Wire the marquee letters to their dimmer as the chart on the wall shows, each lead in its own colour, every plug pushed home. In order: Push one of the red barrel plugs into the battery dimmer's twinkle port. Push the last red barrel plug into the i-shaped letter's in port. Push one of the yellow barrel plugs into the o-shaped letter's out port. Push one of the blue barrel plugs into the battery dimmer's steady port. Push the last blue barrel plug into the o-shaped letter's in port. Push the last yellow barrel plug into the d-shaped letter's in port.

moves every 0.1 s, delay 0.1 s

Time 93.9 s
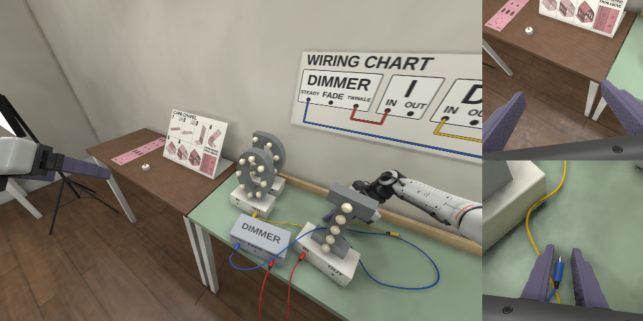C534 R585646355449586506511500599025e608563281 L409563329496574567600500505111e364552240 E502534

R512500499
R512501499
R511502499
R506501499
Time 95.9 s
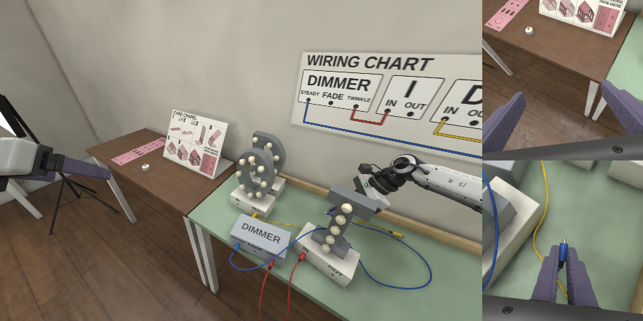C534 R581624354455588515535502594011e621549272 L409563329496574567600500505111e364553240 E502534

R473452498497517500500
R472452498497517500500
R471454498496517500500e499474500
R469458498496518500500e496475503
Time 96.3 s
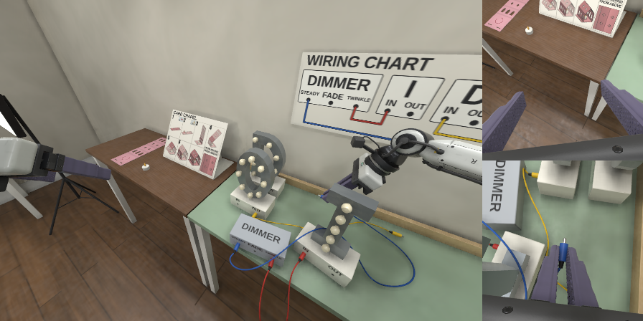C534 R569603354461589522558506581011e623538269 L409563329496574567600500505111e364553240 E502534

R467462498497519501500
R464469497498519502500
R461477496498519502500
R460485497499519503500
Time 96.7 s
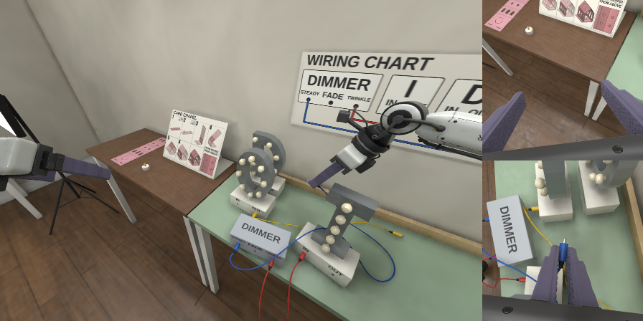C534 R555590352466590529577509564011e621531271 L409563329496574567600500505111e364552240 E502534

R459492498500519503500
R460500499500519504500
R461509500500519504500
R462516503500519504500e475493521
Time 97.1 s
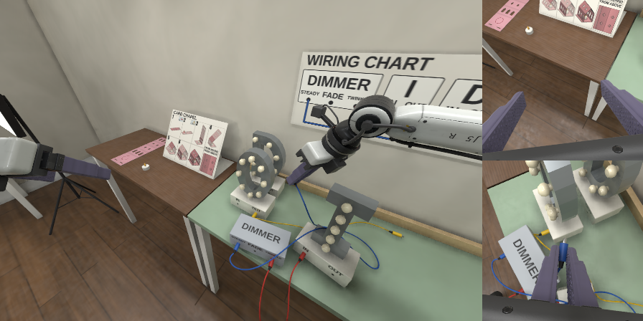C534 R538588352472588537591513539011e615526277 L409563329496574567600500505111e364552240 E502534

R463523506501519503500
R465529508501519503500
R466534509501519504500
R467537509501519504500
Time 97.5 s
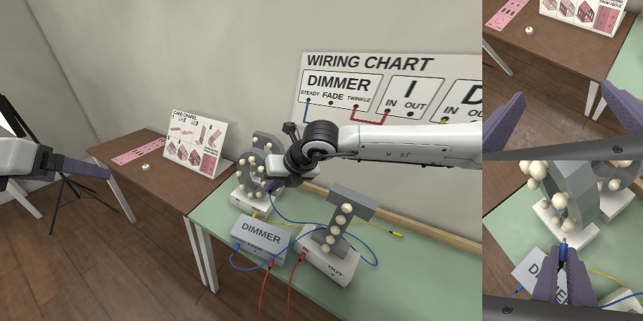C534 R520601355481587546598517508011e598527290 L409563329496574567600500505111e364553240 E502534

R467538510501519504500
R467539511502519504500
R467539511502519504500
R469538511502519503500e450527513
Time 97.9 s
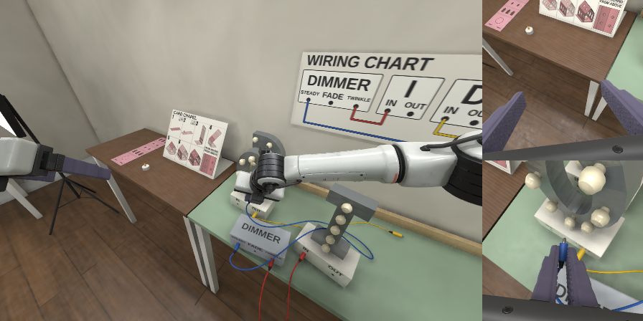C534 R505618359490585552595523481011e578538299 L409563329496574567600500505111e364552240 E502534

R471538512502519503500e448528508
R475538513503519503500
R481538515503519503500
R488532516503516503500
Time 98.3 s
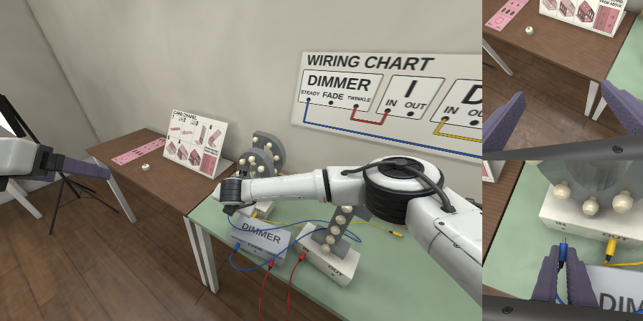C534 R494633364500583555587527459011e561547301 L409563329496574567600500505111e364552240 E502534

R497524514503512502500
R502515510502508501500
R503507505
hold
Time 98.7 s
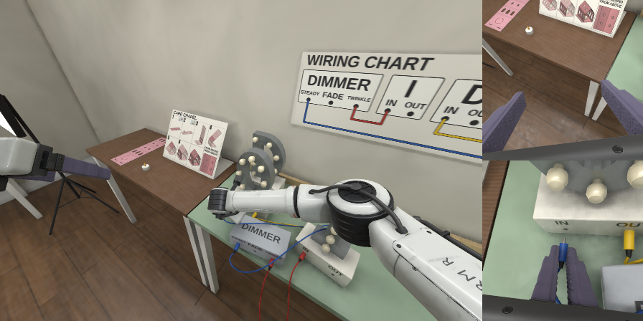C534 R492642369507582557579531446011e549557299 L409563329496574567600500505111e364552240 E502534

hold
hold
hold
R501500502499500501500
R503499504
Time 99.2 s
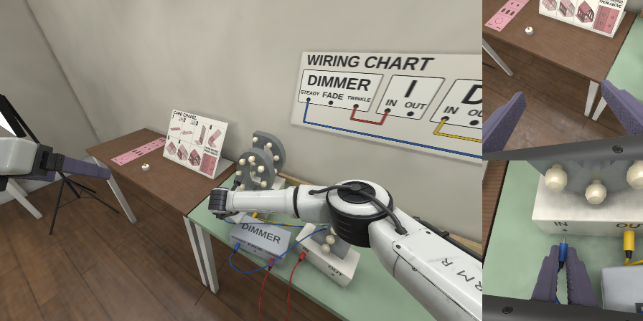C534 R492642370507582557579531446011e549558299 L409563329496574567600500505111e364553240 E502534

R504499505499500501500
R503500505
R503500505
R503500504
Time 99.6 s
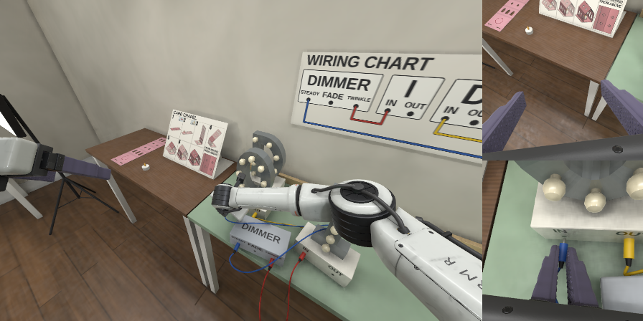C534 R494642372506583556578531446011e550558299 L409563329496574567600500505111e364553240 E502534

R505500505
R507500506
R507500507
R508500509
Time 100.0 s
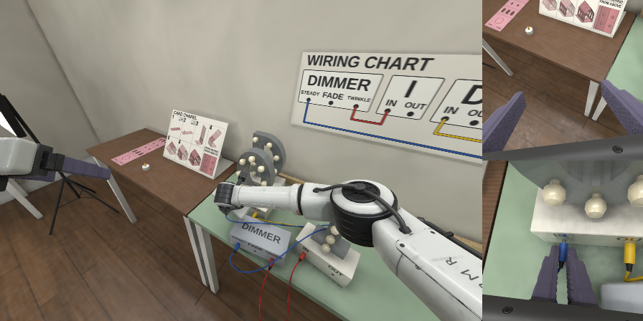C534 R495642373505583556578531446011e551558299 L409563329496574567600500505111e364553240 E502534

R508500510501502499500
R509500510
hold
hold
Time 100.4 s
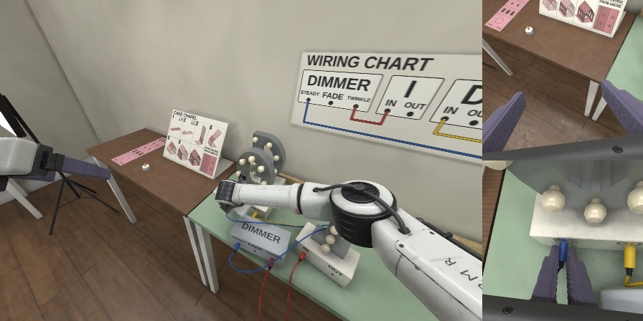C534 R495642375505583555578531446011e550558299 L409563329496574567600500505111e364553240 E502534

R504500504
R502500501
R500500499
R499500498
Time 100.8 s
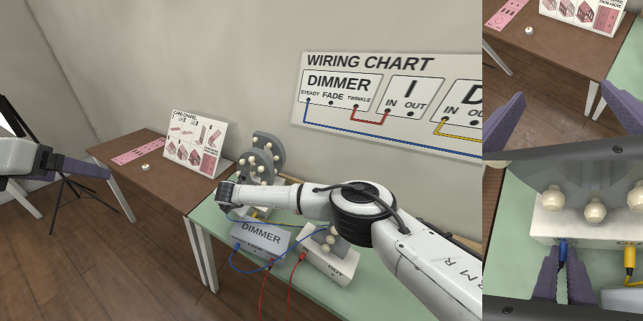C534 R495642374506583556578531446011e550558299 L409563329496574567600500505111e364553240 E502534

R499500498
hold
hold
R499500498499500500519
hold
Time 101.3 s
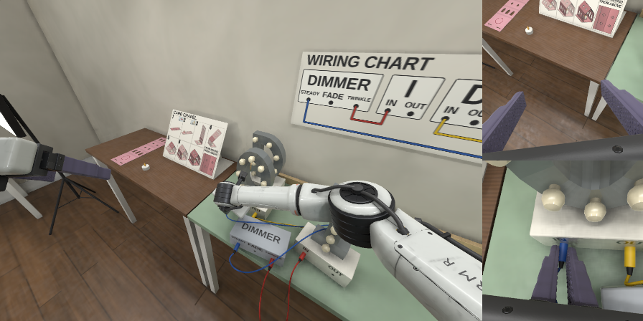C534 R495642374507582556578531445011e550558299 L409563329496574567600500505111e364552240 E502534

hold
hold
R499500499
hold
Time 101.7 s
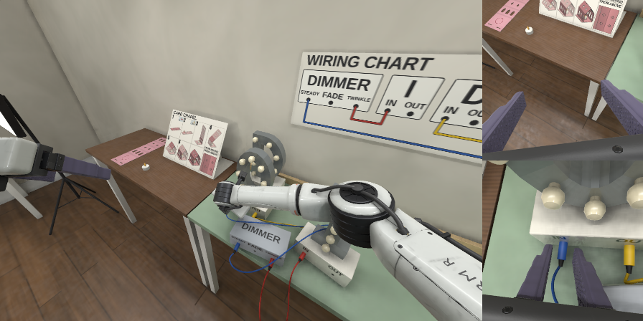C534 R495642374507583556578531445030e549558299 L409563329496574567600500505111e364553240 E502534

R499494496
R498484489500498499500
R498473484500494497500
R498465483500489495500e517469505
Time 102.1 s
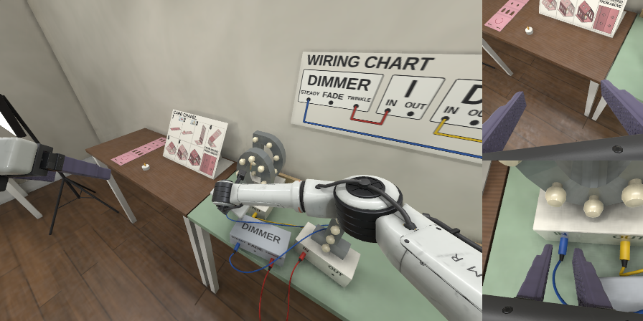C534 R494635369506582556581529449030e553553300 L409563329496574567600500505111e364553240 E502534

R499461486500485494500e519467504
R500459490501484493500
R499458494501484494500
R499457496501483494500
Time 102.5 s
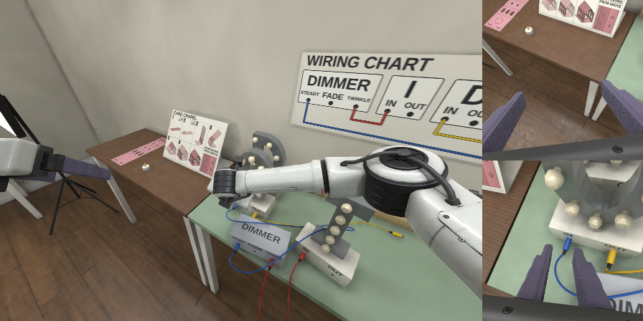C534 R493620365501581558591523467030e559543301 L409563329496574567600500505111e364553240 E502534

R500457498502483494500
R500458498502484494500
R499458498502484494500
R499457498503484494500e514473493
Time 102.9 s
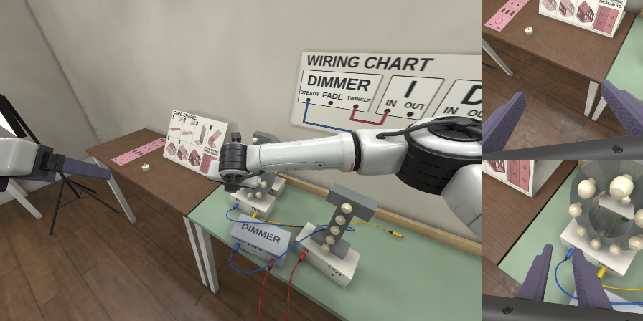C534 R493601364493580560599515492030e567531300 L409563329496574567600500505111e364553240 E502534

R500457498504484495500e515474492
R500458498504484495500e516478492
R500459498504483495500e516481492
R499459498504483496500e516483491
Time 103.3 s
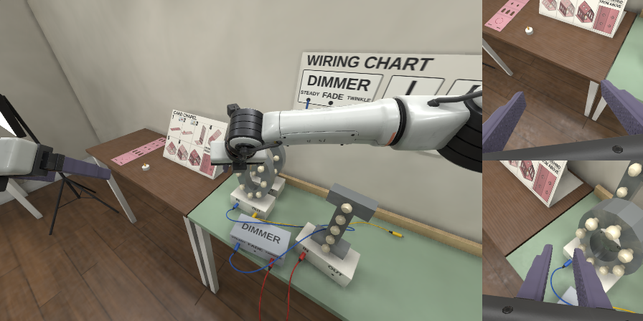C534 R493580363483577562598505521030e575518296 L409563329496574567600500505111e364553240 E502534

R500463498504485497500e514487492
R500470498503488497500e511490493
R500480499502492498500e507492495
R499491500e503497498
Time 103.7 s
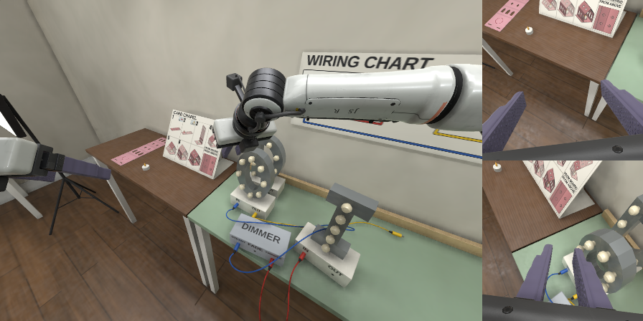C534 R493566362474575561592500539030e580513293 L409563329496574567600500505111e364553240 E502534

hold
hold
hold
B500500498
B501500492
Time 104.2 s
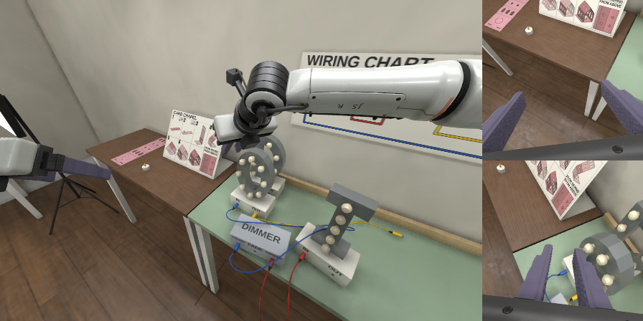C534 R493566362474575561592500539030e581513293 L409563329496574567600500505111e364553240 E502534

B502500484
B504500476
R502500501 L501500501 B505500468
B506500461
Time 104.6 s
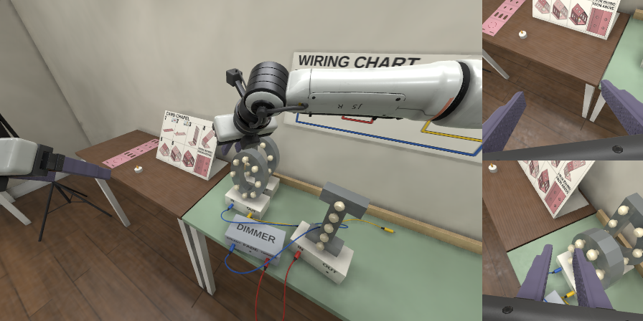C534 R493566362474575561592500539030e580513293 L409563329496574567600500505111e364553240 E502534

B506500453
B507499447
L501500500 B508499441
R501501500 B509499435
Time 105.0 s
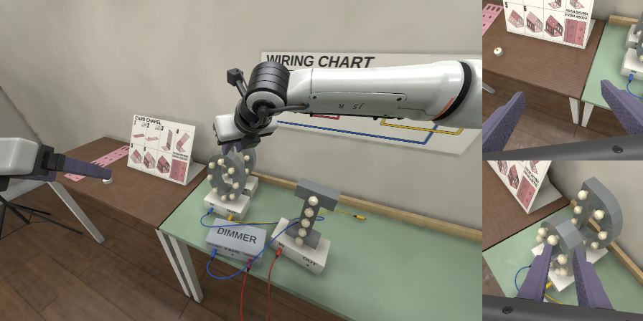C534 R493566362474575561592500539030e583513291 L409563329496574567600500505111e365552244 E502534

B509500430
R501500500 B510500427
B511499424
L501500501 B511499421
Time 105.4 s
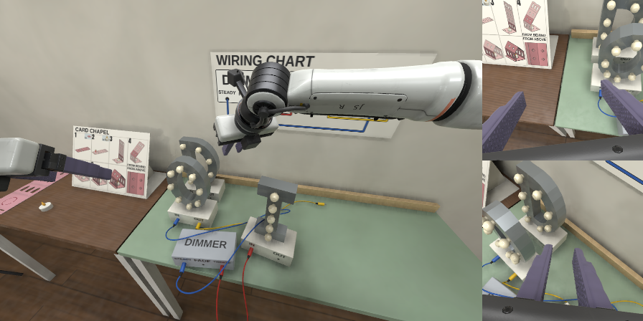C534 R494566362474575561592500539030e581513293 L409563329496574567600500505111e364552240 E502534

B511499419
B511499419
B511499419
B511499420
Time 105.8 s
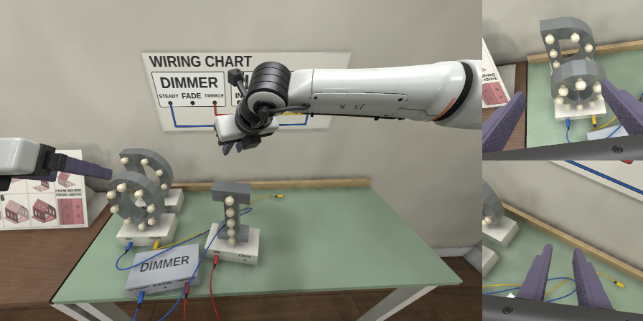C534 R494566362474575561592500539030e584513291 L409563329496574567600500505111e365551245 E502534

B510499422
B510499425
B510500429
L500499500 B509500433
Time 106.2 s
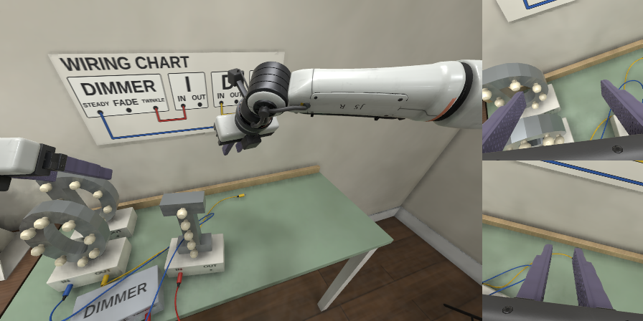C534 R494566362474575561592500539030e583513291 L409563329496574567600500505111e365551244 E502534

B508500437
B508499443
B507499450
R499500500 L500500500 B506500457
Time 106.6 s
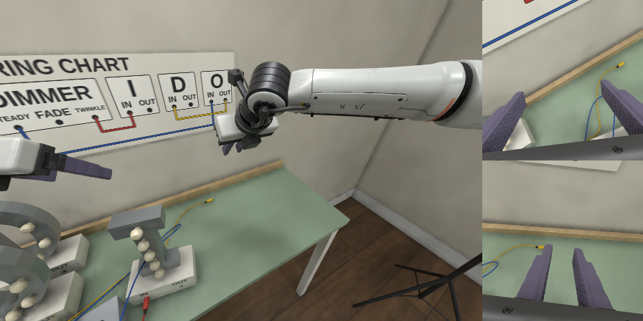C534 R494566362474575561592500539030e582513292 L409563329496574567600500505111e364551242 E502534

L499500499 B505500464
B504500471
B503500479
R500500500 B502500488
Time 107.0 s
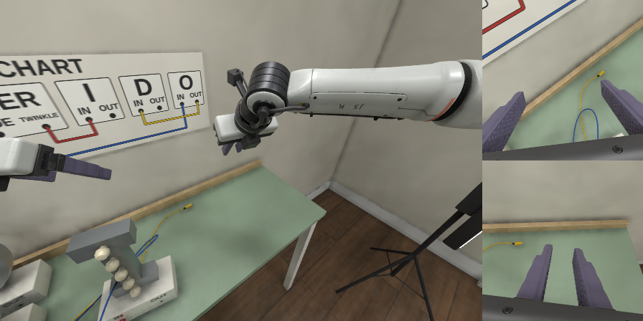C534 R493566362474575561592500539030e581513293 L409563329496574567600500505111e364552240 E502534

R498500500 L499500499 B500500495
hold
hold
hold
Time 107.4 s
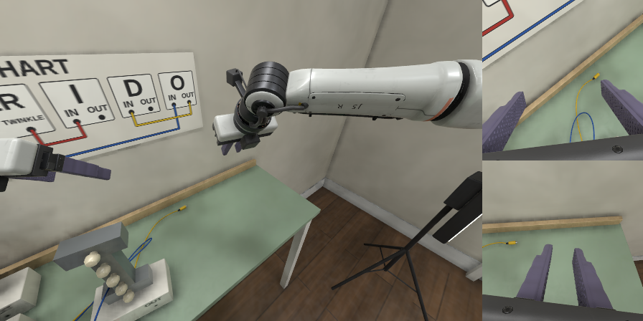C534 R493566362474575561592500539030e580513293 L409563329496574567600500505111e364553240 E502534

hold
L500500500 E511503
E536512
E569523
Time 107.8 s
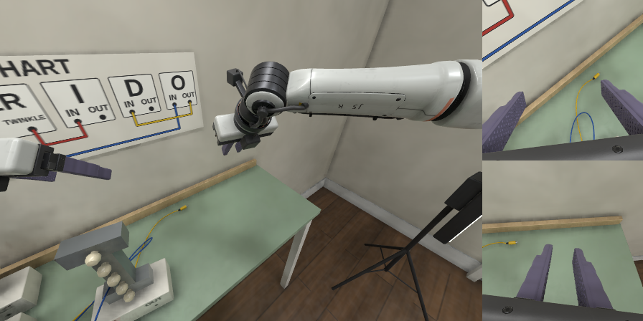C534 R496566362476575562593500537030e582513291 L411563331498574567600500503111e365553243 E503534

E595532
E604535
E592531
E562520
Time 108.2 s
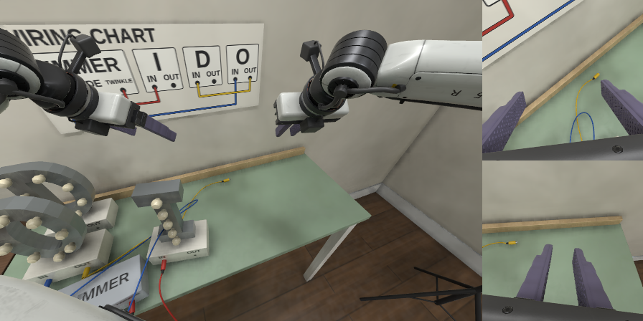C541 R539564357497575567600500504030e597511262 L449561355520574564595500470111e376551288 E523541

hold
hold
hold
hold
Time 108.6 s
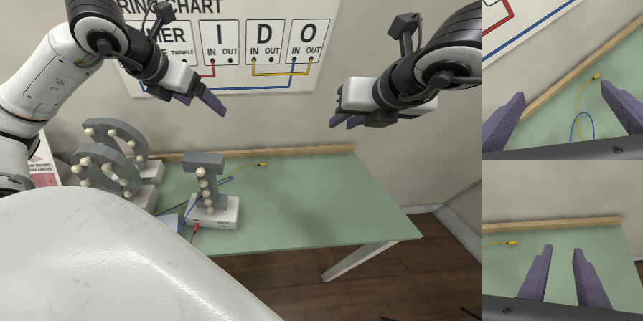C545 R565562347512575566598500483030e601510241 L477560364533574558587500450111e391549314 E535545

hold
hold
L497508499500494502460e500491501
L495515498499489504460e509498509
L494517497499486506460e519509518
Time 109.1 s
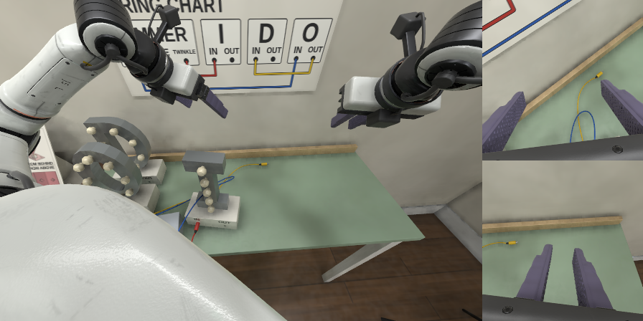C545 R566562346512575566598500483030e601510241 L476563364526575560591503458103e393548316 E535545

L495520496499484506460e524512521
L494521497499483507460e526510521
L493521496498483507460e525506519
L493520496497484506460e520494515
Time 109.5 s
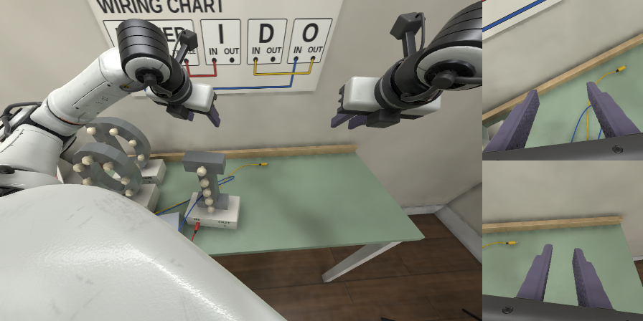C545 R566562346512575566598500483030e601510241 L473572362503578563598511481052e404552325 E535545

L494519496497485505460e511480511
L494518497497486505469e510475510
L492520497497485505500e510473509
L491522497496484505500e512476509
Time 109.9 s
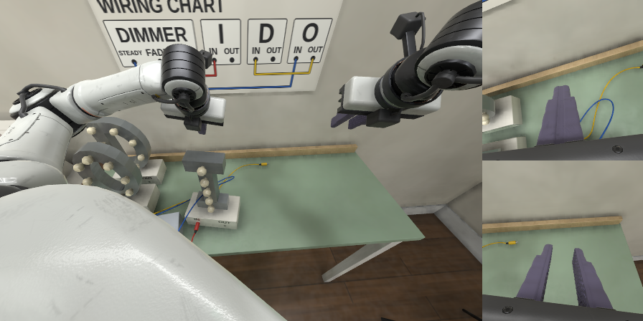C545 R566562346512575565598500483030e601510241 L470580361483580558598518504000e409542329 E535545

Re500499500 L489523498496483505500e514481508
Re500501500 L487524499496482505500e514487508
L486524500495482505500e512492506
L485524501495483504500e511499505
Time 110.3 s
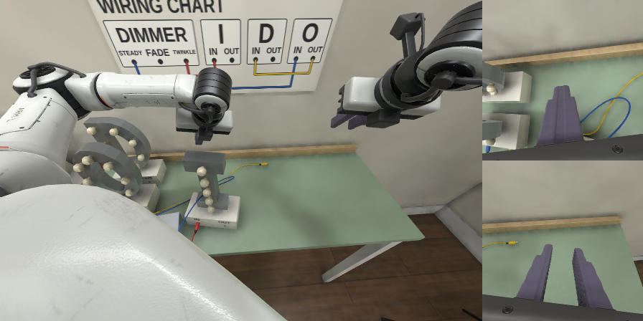C545 R566562346512575566598500483030e601510241 L465590361462581545592527529000e415536333 E535545

Re500498500 L483524502495483504500e507500504
Re500498500 L481526503496483504500e506496503
L478527505496483503500e503496501
L476527507496482503500e503495501
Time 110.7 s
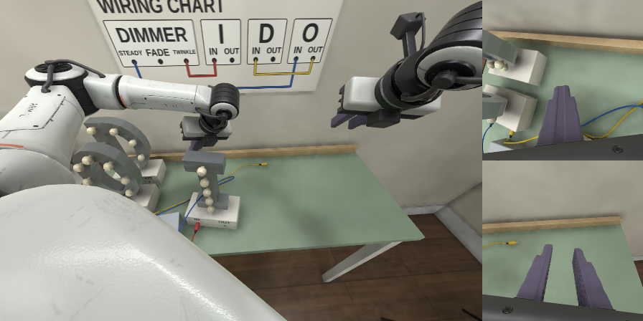C545 R566562346512575566598500483030e601510241 L456602362448581528580535550000e418535334 E535545

L474527508496482502500e503500501
L474527508496483502500
L472529507495483502500
L472529506495482502500
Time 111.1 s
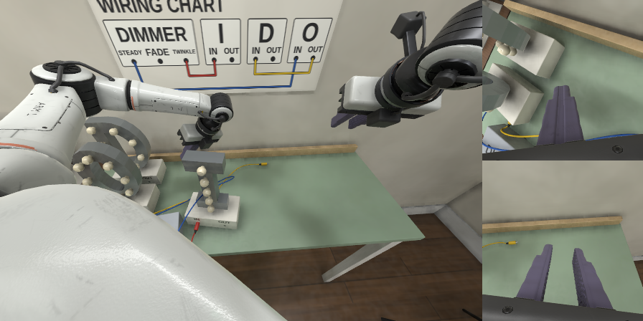C545 R566562346512575566598500483030e601509241 L444614366440580506562542567000e419537334 E535545

L473529505495482501500
L474530502495483500500
L477527499496486500500
L482522497497489500500
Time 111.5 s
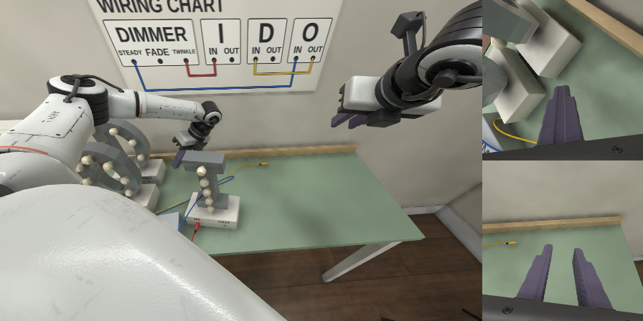C545 R566562346512575566598500483030e601509241 L434626367440578486544548576000e420542335 E535545

L490513497498493500500
L497505499
hold
hold
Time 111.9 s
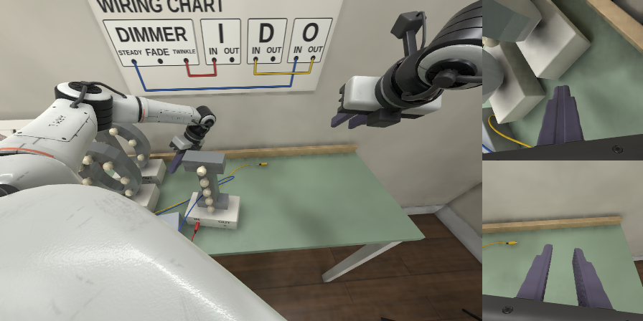C545 R566562346512575566598500483030e601509241 L430630366441578478537550578000e420545335 E535545

L495507499
L490514497
L487518495
L486518495
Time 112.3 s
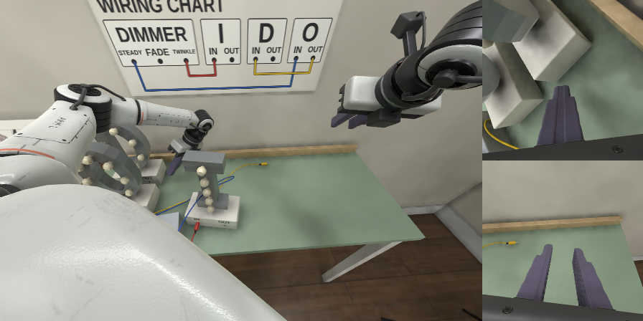C545 R566562346512575566598500483030e601509241 L427634365441578479537550578000e419546334 E535545

L486512496
L487506498
L489502499
L490500499
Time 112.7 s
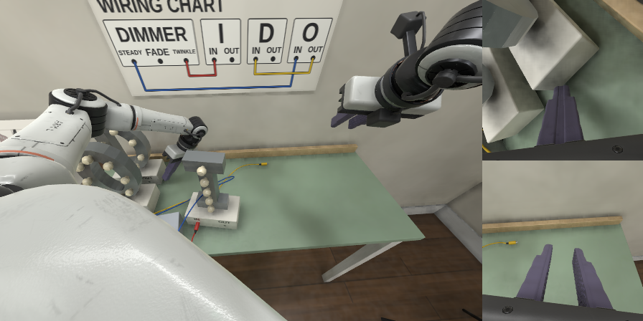C545 R566562346512575566598500483030e601509241 L421639364441578479537550578000e416547333 E535545

L490500499
L484500499
L479501499
L480501499
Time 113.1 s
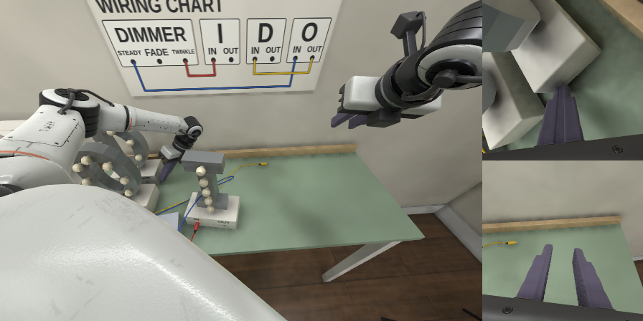C545 R565562346512575566598500483030e601509241 L417639363442579479538549578000e412547331 E535545

L482501499
L481501499
L482501499
L483501499
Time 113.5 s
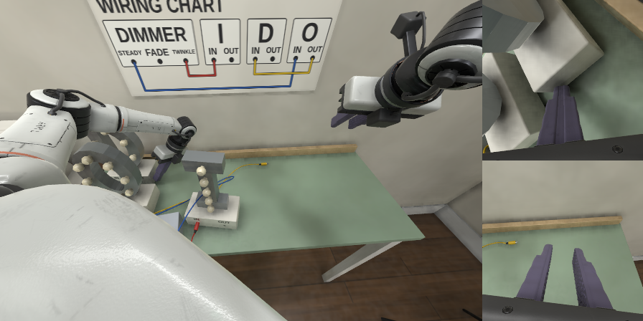C545 R565562346512575566598500483030e601509241 L412639363442579479538549578000e409546330 E535545

L485501500
L488501500
L491501500
hold
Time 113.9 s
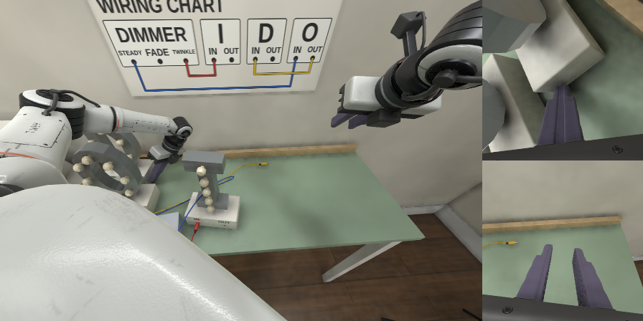C545 R565562346512575566598500483030e601509241 L409639363442579478538549578000e407546328 E535545

hold
L506496502500501501531
L520492504501504501500
L534489507502511500500e513493508
L538488509503516500500e512493507
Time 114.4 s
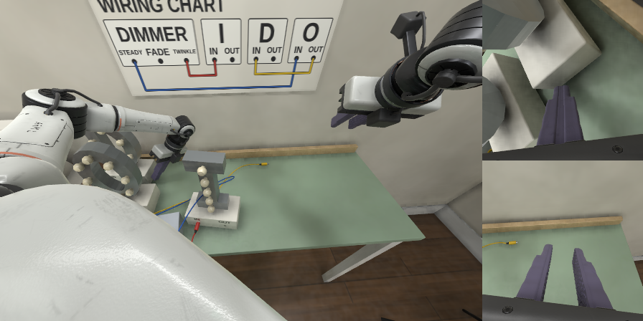C545 R566562346512575566598500483030e602509241 L414637363441578480539549578000e409546329 E535545

L536490510503518499500e509496505
L532492510503519498500e507496504
L530492510503519498500
L530492509503519498500
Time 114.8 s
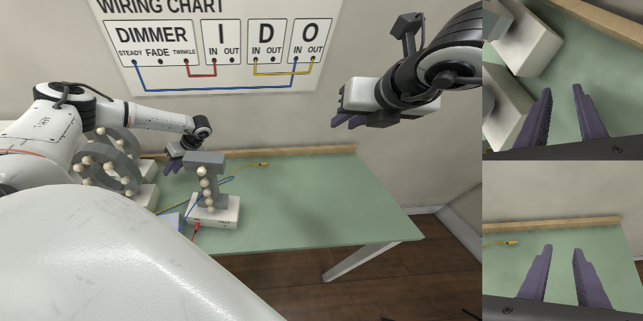C545 R566562346512575565598500483030e601510241 L429633367440580500560545567031e414544332 E535545

L530492510503518498500
L529493510502518497500
L530493510502519497500
L530492510502519497500
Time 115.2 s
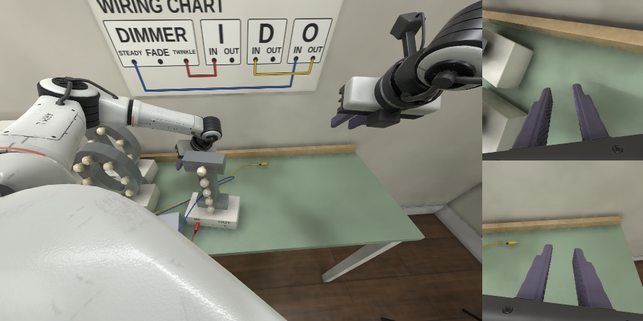C545 R566562346512575566598500483030e601510241 L444629372447582522580539546031e416542333 E535545

L529492510502519497500
L528493510502518497500
L528494509502518496500
L528494508501519496500
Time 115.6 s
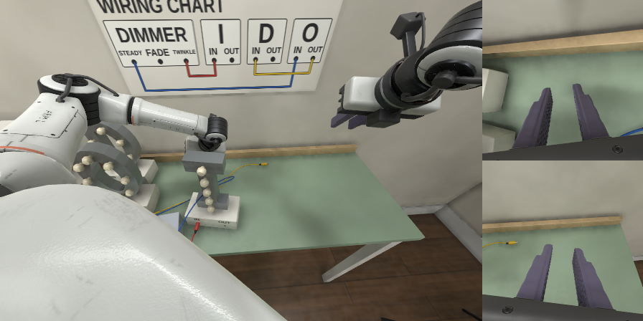C545 R566562346512575566598500483030e601510241 L457626377459583538591534522031e417541334 E535545

L527494507501519496500
L527495507501519496500e497495499
L526497507501519496500
L525498506500518496500
